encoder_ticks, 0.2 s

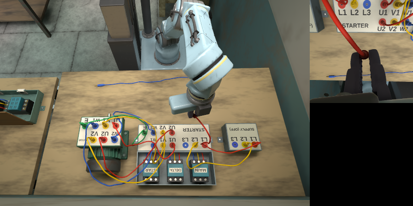R joints 74 31 -25 44 -27 122 -55, 115 -562 257, 2 -16 -99, -98 -20 1, 10. Torso joints 292. Base. Camera 13 -753 779, -3 40 -92, 100 -1 -4
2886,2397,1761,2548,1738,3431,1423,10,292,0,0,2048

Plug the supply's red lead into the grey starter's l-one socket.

2859,2420,1753,2550,1842,3254,1590,0,292,0,0,2048
